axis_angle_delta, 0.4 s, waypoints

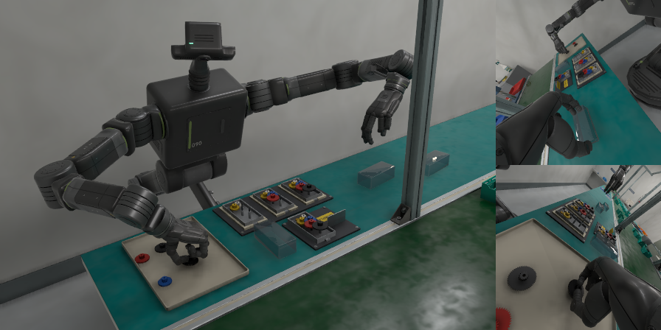R 573 -286 8, 0 0 -100, 1 100 0, 0, tips 17 35 105, 19 56 108, 6 44 70, -10 40 62, -21 40 56. L 502 380 121, 0 0 -100, -17 99 0, 59, tips 15 -10 125, 24 -84 125, 6 -84 125, -10 -40 66, -21 -39 60. Base. Camera 1400 -604 661, -78 46 -43, 54 84 -7

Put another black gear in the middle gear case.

right position: -0.9 4.7 4.0; rotation: -0.64 0.29 -0.71 0.3; thumb: 0.0 0.4 -0.2; index: 0.1 -0.5 -0.2; middle: 0.0 0.0 -0.3; ring: 0.0 0.0 -0.3; little: 0.0 0.1 -0.3
left position: 0.0 0.1 0.0; gripper: 6.0; thumb: 0.0 0.0 0.0; index: 0.0 0.1 0.0; middle: 0.0 0.0 0.0; ring: 0.0 0.0 0.0; little: 0.0 0.0 0.0
base: 0.0 0.0 0.0
